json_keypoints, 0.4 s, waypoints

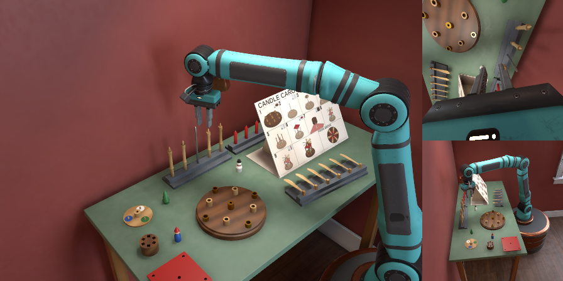R 706 278 261, 0 0 -100, 93 38 0, 26. Camera -178 1022 961, 63 -55 -56, -68 -74 -4
{"arm": {"points": [706.8, 277.5, 380.7, 684.9, 268.8, 260.8, 727.6, 286.3, 260.6]}}

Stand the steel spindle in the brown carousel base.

{"arm": {"points": [784.3, 254.5, 349.3, 761.5, 251.8, 229.3, 807.3, 257.4, 229.4]}}
